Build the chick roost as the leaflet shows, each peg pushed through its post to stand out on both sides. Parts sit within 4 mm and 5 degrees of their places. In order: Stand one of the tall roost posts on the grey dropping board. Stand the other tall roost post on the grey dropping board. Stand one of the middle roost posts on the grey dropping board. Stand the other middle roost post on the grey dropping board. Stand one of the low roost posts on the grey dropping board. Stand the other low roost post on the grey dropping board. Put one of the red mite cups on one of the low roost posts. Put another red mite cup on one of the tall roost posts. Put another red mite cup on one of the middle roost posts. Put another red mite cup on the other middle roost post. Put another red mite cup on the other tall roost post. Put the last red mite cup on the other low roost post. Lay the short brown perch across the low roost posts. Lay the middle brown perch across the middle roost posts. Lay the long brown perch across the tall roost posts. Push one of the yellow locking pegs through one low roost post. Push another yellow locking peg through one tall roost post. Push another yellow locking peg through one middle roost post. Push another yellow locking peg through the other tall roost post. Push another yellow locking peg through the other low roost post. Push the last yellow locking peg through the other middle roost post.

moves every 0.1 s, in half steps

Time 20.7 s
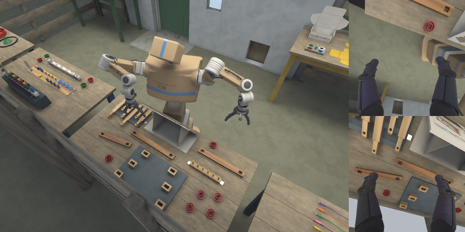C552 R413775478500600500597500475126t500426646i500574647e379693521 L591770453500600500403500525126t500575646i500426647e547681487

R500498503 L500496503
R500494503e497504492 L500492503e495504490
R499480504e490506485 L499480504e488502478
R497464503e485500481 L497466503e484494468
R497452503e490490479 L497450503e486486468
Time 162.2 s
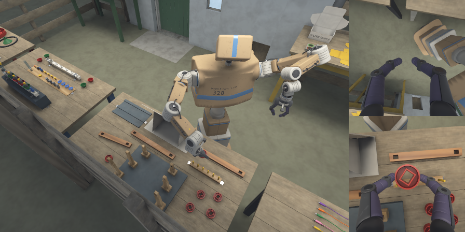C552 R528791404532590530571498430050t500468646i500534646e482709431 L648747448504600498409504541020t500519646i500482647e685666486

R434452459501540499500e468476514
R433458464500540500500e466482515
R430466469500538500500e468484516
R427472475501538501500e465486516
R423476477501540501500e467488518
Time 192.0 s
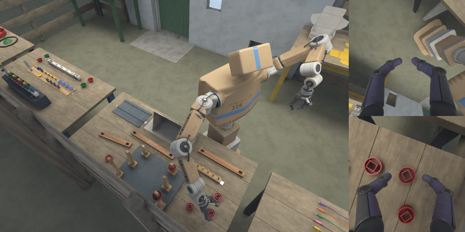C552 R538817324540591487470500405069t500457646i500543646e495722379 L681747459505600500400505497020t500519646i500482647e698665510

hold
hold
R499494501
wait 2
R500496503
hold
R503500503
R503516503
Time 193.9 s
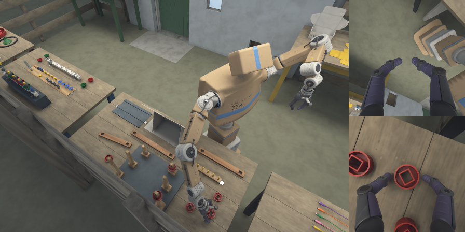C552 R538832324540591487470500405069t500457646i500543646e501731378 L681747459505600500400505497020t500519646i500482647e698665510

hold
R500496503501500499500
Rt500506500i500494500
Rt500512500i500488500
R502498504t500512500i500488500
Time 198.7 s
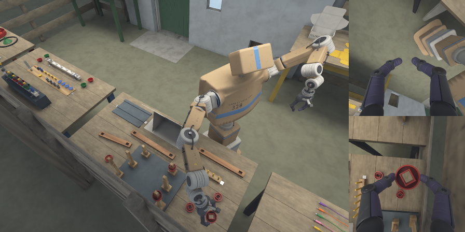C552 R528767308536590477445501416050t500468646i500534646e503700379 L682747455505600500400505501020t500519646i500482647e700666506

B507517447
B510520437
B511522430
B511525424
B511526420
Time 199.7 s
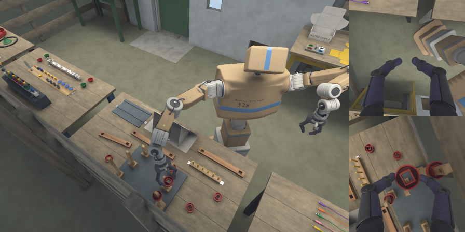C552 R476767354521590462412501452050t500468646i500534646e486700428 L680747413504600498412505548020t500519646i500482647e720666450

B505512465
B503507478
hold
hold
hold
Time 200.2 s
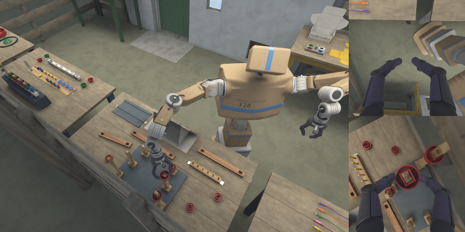C552 R471767361519590461410501456050t500468646i500534646e486700436 L678747409504600498415505552020t500519646i500482647e720665441

hold
hold
R502510510500502500500
R499526516503502500500
R498536517503502500500
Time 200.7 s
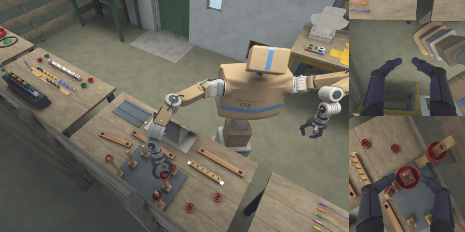C552 R471770362519591462410501457050t500468646i500534646e485702437 L679747409504600498415505552020t500519646i500482647e721666441

R499530513
R500520508500502500500
R502510507
R503502506
hold
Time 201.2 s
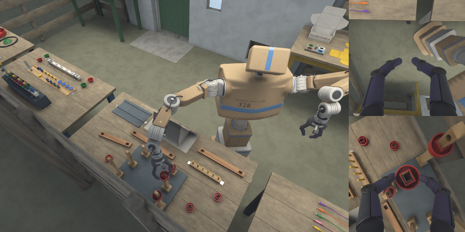C552 R470775364519591463409502458050t500468646i500534646e483705439 L679747409504600498415505552020t500519646i500482647e721666441

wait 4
R503494503
hold
hold
hold
R503498506
R502502504
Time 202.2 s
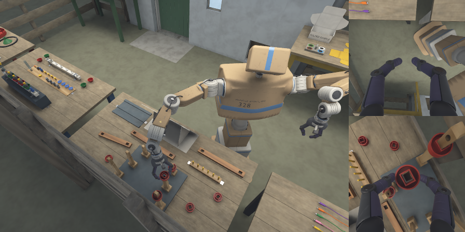C552 R470775364519591462409502458050t500468646i500534646e483705439 L679747409504600498415505552020t500519646i500482647e721666441

R502506504
R503508503
R504508504
R504508504
R503508503
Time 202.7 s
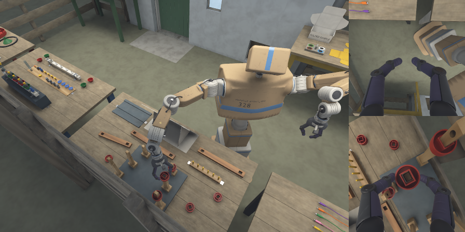C552 R470778364519591463409502458050t500468646i500534646e482706439 L679747409504600498415505552020t500519646i500482647e721666441

R503508503
R503508503
R502508504
R502506504
R504508504
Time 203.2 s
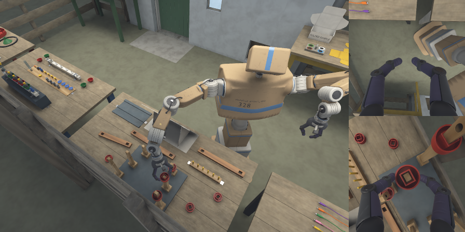C552 R470781364519591463409502458050t500468646i500534646e482708439 L679747409504600498415505552020t500519646i500482647e721666441

R504508504
R503508503
R502508504
R503508503
R503506503
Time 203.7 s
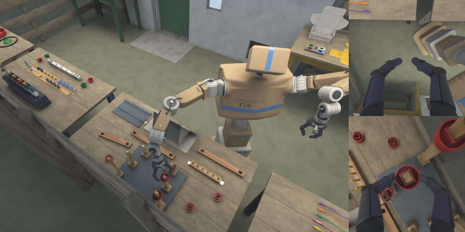C552 R470784364519591463409502458050t500468646i500534646e482710439 L679747409504600498415505552020t500519646i500482647e721666441

R503506503
R503508506
R503508506
R503508503
R503506503
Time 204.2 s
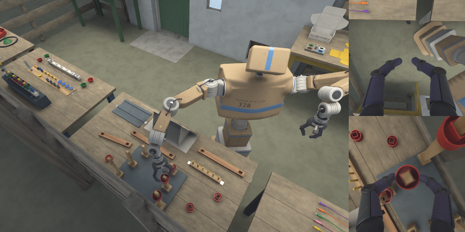C552 R470787364519591463409502458050t500468646i500534646e482711439 L678747409504600498415505552020t500519646i500482647e721666441

R503508503
R503508503
R503508503
R503506503
R504508504
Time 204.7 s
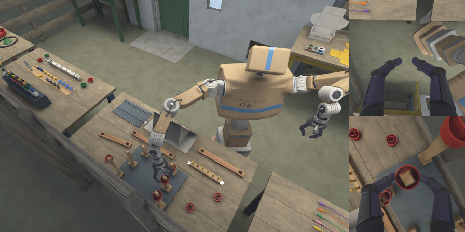C552 R470790364519591463409502458050t500468646i500534646e482713439 L679747409504600498415505552020t500519646i500482647e721666441

R504508504
R503508503
R502506504
R503508503
R503508503
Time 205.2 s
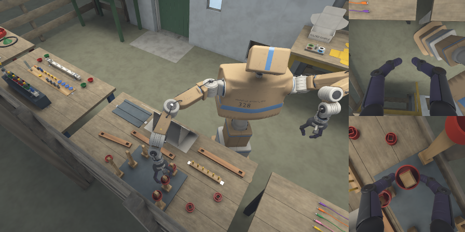C552 R470793364519591463409502458050t500468646i500534646e482714438 L679747409504600498415505552020t500519646i500482647e721666441

R503504503
hold
R503496503
R503496503
hold
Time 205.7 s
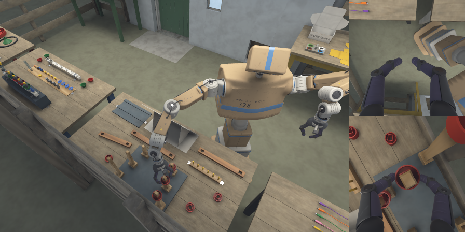C552 R470793364519591462409502458050t500468646i500534646e483715438 L678747409504600498415505552020t500519646i500482647e720666441

hold
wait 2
Rt500507499i500489499
R503496506t500501500i500498500
Rt500498500i500502500
Rt500496500i500504500
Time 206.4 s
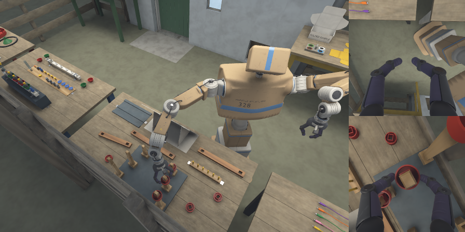C552 R470793364519591462409502458053t500466646i500536646e482714439 L679747409504600498415505552020t500519646i500482647e721666441

R503498503t500491500i500508500
Rt500491500i500508500
Rt500494500i500504500
hold
R502490504i500499500
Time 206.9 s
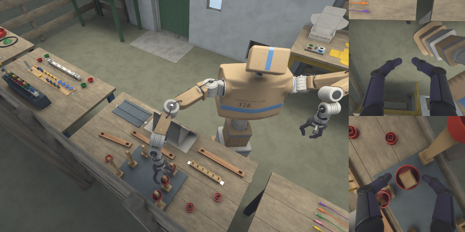C552 R470793364519591463409502458069t500457646i500543647e482715438 L679747409504600498415505552020t500519646i500482647e721666441

R502478504
R500462508
R499444513
R498430517
R500418514497500500500
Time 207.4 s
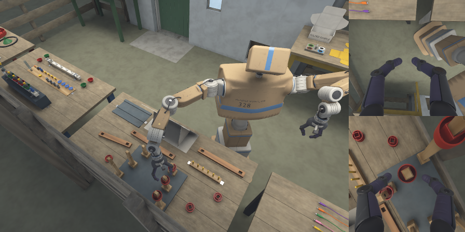C552 R469781366519591462409501458068t500457646i500542647e481710441 L679747409504600498415505552020t500519646i500482647e721666441

R512416511494494500500t500499500i500501500
R537426502492482500500
R559448496492472500500
R573476495493466502500
R579502498494462500500
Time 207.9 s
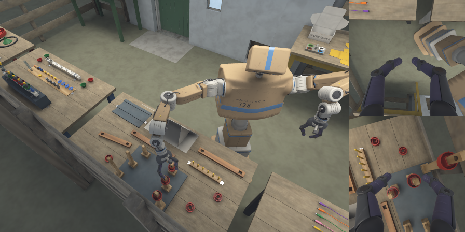C552 R481769365526588460419497441070t500456646i500543647e479705445 L679747409504600498415505552020t500519646i500482647e721666441

R581522502496462502500e503504494
R578530505496464502500
R575532511497466503500
R565530512499470501500
R553526511499476501500
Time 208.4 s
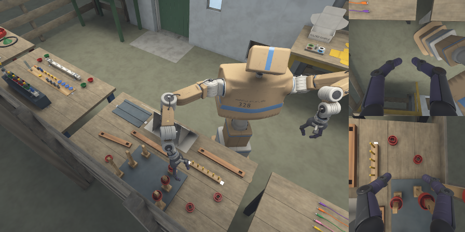C552 R499777366535588468441494420070t500456646i500543647e479707444 L679747409504600498415505552020t500519646i500482647e720666441

R537518510500484500500
R521508507
R507500504499498499500
hold
hold
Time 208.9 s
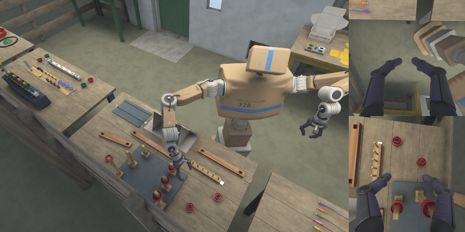C552 R502779367537588469445494417070t500456646i500543647e479708444 L678747409504600498415505552020t500519646i500482647e720666441

R503496503
hold
B499497506
B498491520
B496484536
B494477551
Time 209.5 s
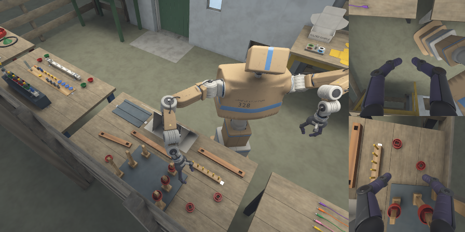C552 R506779362538588471449494414070t500456646i500543647e478708438 L680747413504600498412504548020t500519646i500482647e719666448

B493471563
B493468570
B492466574
B492467572
B493469567
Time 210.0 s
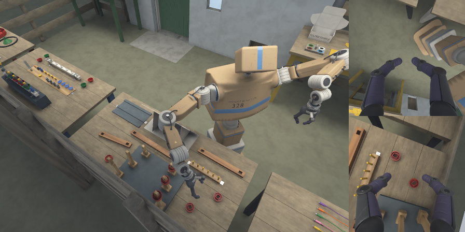C552 R522779343544588481471494404070t500456646i500543647e478708409 L678747433504600499403505526020t500519646i500482647e709666477

B494473558
B495481542
B497488528
hold
hold
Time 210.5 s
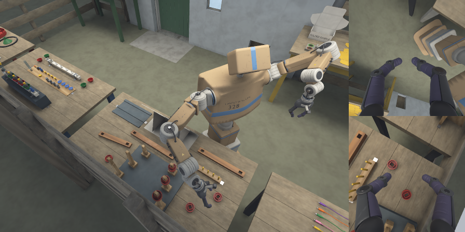C552 R533779333546588487484494401070t500456646i500543647e481708393 L676747445505600499401505512020t500519646i500482647e701666492

hold
hold
hold
R509518511501494501500
R525542521501486501500
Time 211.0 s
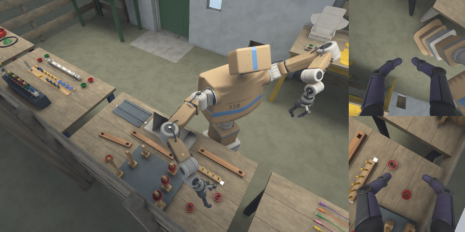C552 R534781334546588488485494401070t500456646i500543647e481709393 L676747445505600499401505512020t500519646i500482647e701665492

R536564529503480503500
R542576534503476506500
R545584537503474506500
R545588537504472504500
R543586536503474503500
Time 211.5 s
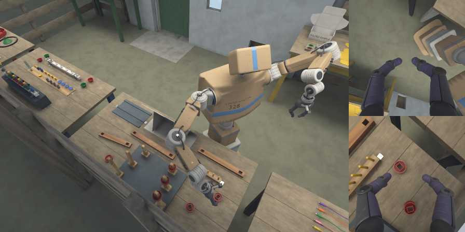C552 R544801342544590501507497400070t500456646i500543647e489716388 L676747444505600499401505512020t500519646i500482647e701666492

R543584536503474503500
R535566530503480503500
R525544523503486503500e542516488
R513520512e524506495
R504504504499498501500
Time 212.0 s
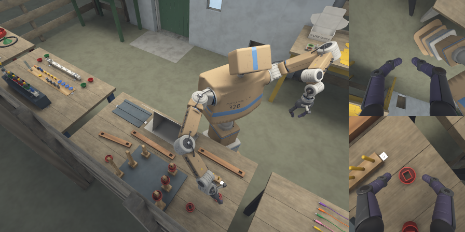C552 R552817348541591510523500403070t500456646i500543647e499723384 L676747444505600499401505512020t500519646i500482647e701665492

hold
R500494503
R500498503
R500516503
R501534501
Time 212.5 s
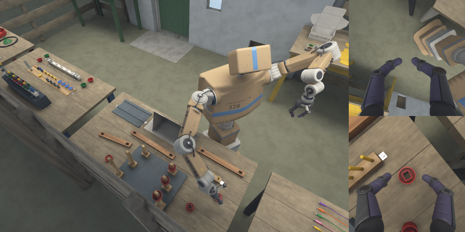C552 R552818348541591510522500403070t500456646i500543647e500724384 L676747445505600499401505512020t500519646i500482647e701666492

R501544501499500499500
R501542501
R500532503
R499524504
R500518503
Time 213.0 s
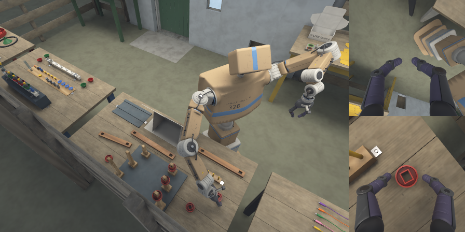C552 R552828348542590509523500403070t500456646i500543647e504731384 L676747444505600499401505512020t500519646i500482647e701666492

R502516504
R500510503
R500504503
R500500503
hold
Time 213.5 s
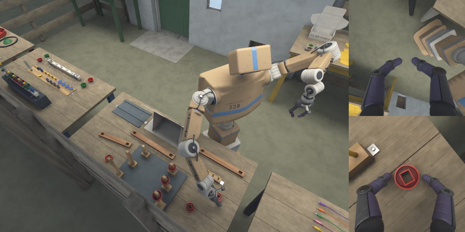C552 R552831348542591509522500403070t500456646i500543647e505733384 L676747445505600499401505512020t500519646i500482647e701666492

hold
Rt500506500i500494500
Rt500512500i500488500
Rt500512500i500488500
Rt500502500i500496500
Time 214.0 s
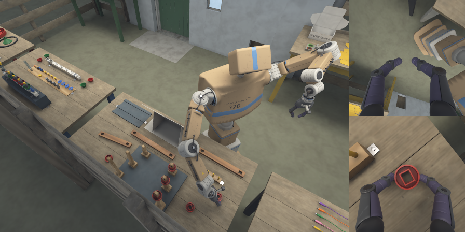C552 R552831348542591509522500403052t500465646i500534647e505733384 L676747445505600499401505512020t500519646i500482647e701666492

Rt500505499i500491499
Rt500509498i500485497
R500496503t500512497i500484496
R500490503t500513497i500483496
R500482503
R500472503i500483496
R500466503
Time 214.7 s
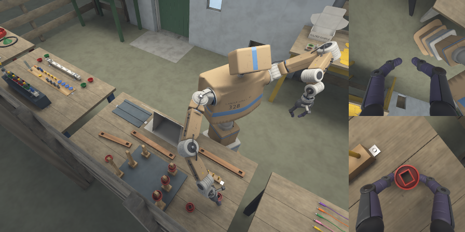C552 R552829348542591509522499403050t500467646i500533646e504731384 L676747445505600500401505512020t500519646i500482647e701666492

R500458503
R500454503
R500468506
hold
R500496503
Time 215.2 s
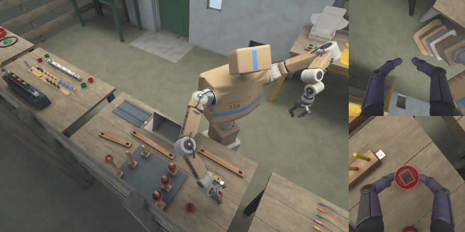C552 R552821348541591509522499403050t500467646i500533646e500727384 L676747445505600499401505512020t500519646i500482647e701666492

hold
R499492501
R491472497497504500500
R483448492497512500500e473466505
R473422485494518500500
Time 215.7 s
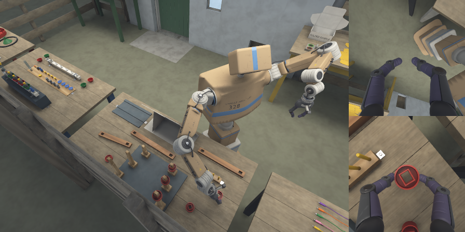C552 R550816346542591506519498402050t500467646i500533646e497723385 L676747444505600500401505512020t500519646i500482647e701666492

R468408481493522499500
R463398478493526496500
R463398478496528496500
R461398477497528494500
R463398476498528493500
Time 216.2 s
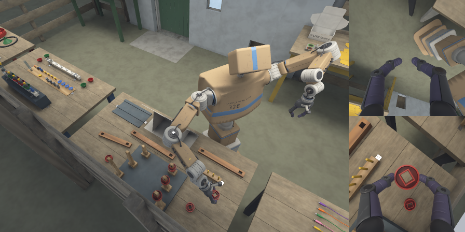C552 R541792340544589492496493400050t500467646i500533646e483713392 L676747445505600500401505512020t500519646i500482647e701666492

R461400474498530493500
R460402473500532492500
R461410474501530493500
R465422475503528494500e497472506
R473434477503524494500e500476503
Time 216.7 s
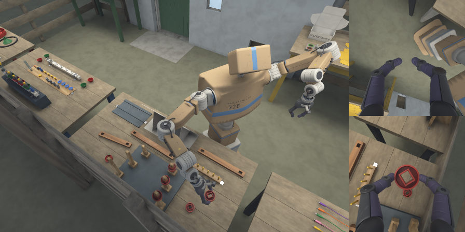C552 R530769332546586480469494405050t500467646i500533646e476707397 L676747445505600500401505512020t500519646i500482647e701666491

R478450482503518494500e503484500
R488472492e506490497
R497488500
hold
hold
hold
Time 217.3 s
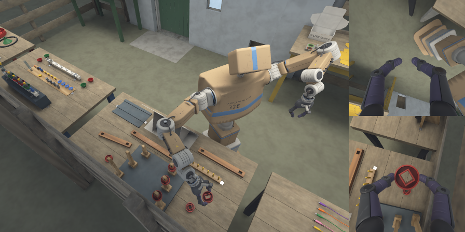C552 R527763330547585477462496408050t500467646i500533646e477704397 L676747444505600500401505512020t500519646i500482647e701666492

hold
R501498501
hold
hold
hold
B498499496
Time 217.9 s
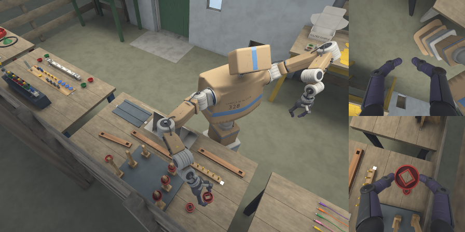C552 R527763329547585477462496408050t500467646i500533646e477704397 L676747444505600500401505512020t500519646i500482647e701666492

B494495483
B488491465
B482487449
B477484437
B476483433
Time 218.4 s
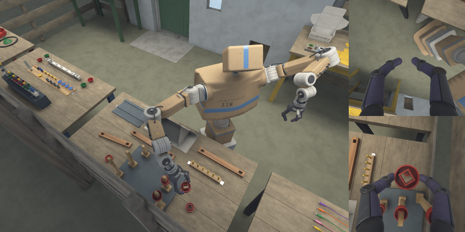C552 R494763346542585470448496415050t500467646i500533646e458704417 L659747436504600499404505528020t500519646i500482647e693665481

B477484436
B480487445
B486490460
B493495479
B496496486
